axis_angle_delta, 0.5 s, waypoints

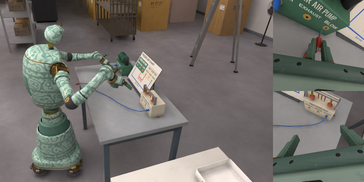R 412 -577 294, 68 9 -73, 39 -88 25, 110. L 685 143 70, 67 -42 -61, -16 -89 43, 15. Base. Camera -231 -1730 1072, 47 72 -52, 85 -52 5

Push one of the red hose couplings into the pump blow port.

right position: 0.0 0.0 0.0
left position: 0.0 -1.3 -0.4; rotation: 0.14 -0.07 0.99 1.0; gripper: 0.0
base: 0.0 0.0 0.0
